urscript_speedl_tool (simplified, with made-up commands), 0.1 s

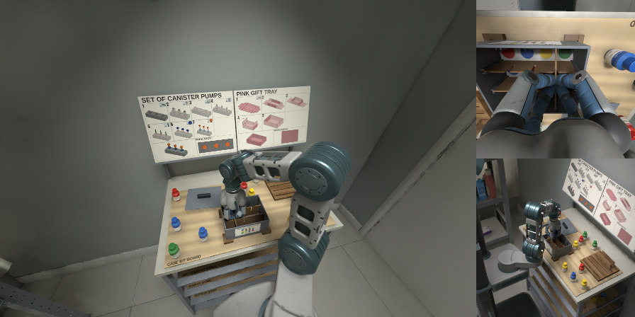R -20 613 413, 0 100 -1, -86 0 51, 4, tips 0 -11 157, 12 0 157, 0 12 157, -12 0 156. Base. Camera 704, 0 60 80, 100 0 0

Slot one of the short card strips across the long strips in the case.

speedl(in_tool([0.000, 0.000, 0.000, 0.00, 0.00, 0.00]), a=5)
rq_move(242)
set_thumb([0.000, -0.029, 0.003])
set_index([0.024, 0.000, 0.007])
set_middle([0.000, 0.024, 0.007])
set_ring([-0.019, 0.000, 0.002])
set_base([0.000, 0.000, 0.00])
